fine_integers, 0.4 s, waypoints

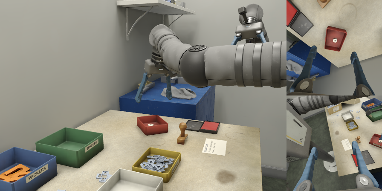R 333 -202 320, -5 80 -60, 99 -5 -14, 124. L 664 -86 145, 23 -21 -95, 68 73 1, 124. Camera 261 831 399, 43 -87 -24, -90 -44 -1
33296,-20241,31990,-17336,-15402,-7145,12400,66412,-8640,14474,10464,26415,-1570,12400

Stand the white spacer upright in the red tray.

done
